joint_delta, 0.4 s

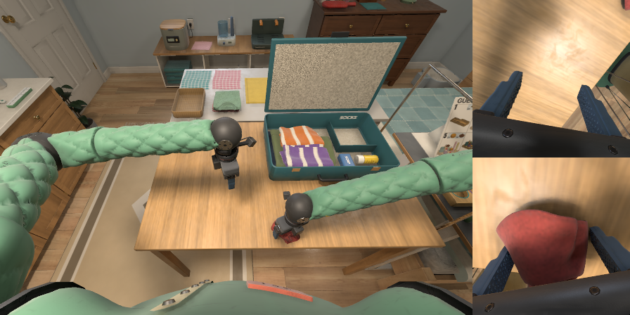R joints 67 51 -122 130 -136 66 -108, 390 -208 815, 0 0 -100, 38 -93 0, 93. L joints 60 35 -83 128 64 -96 15, 507 15 1022, 0 0 -100, -96 -27 0, 71. Torso joints 866. Base. Head 0 52. Camera 121 -19 1620, 62 1 -79, 0 -100 -1

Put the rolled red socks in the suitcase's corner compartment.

R500499500500499503502494 B500500500
